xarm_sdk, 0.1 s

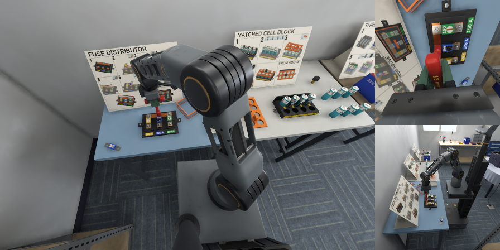R 436 284 136, -1 0 -100, -98 -17 1, 20. Base. Head -4 60. Camera 6 162 649, 50 -3 -87, -7 -100 0
arm.set_servo_cartesian([436.1, 283.6, 135.6, 179.6, 0.0, -80.0])
arm.set_gripper_position(179)
base.move(0.0, 0.0, 0.0)
head.move(-3.9, 60.0)

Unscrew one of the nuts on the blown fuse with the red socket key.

arm.set_servo_cartesian([436.2, 283.6, 136.4, 179.6, 0.0, -56.0])
arm.set_gripper_position(13)
base.move(0.1, 0.0, 0.0)
head.move(-3.8, 60.0)
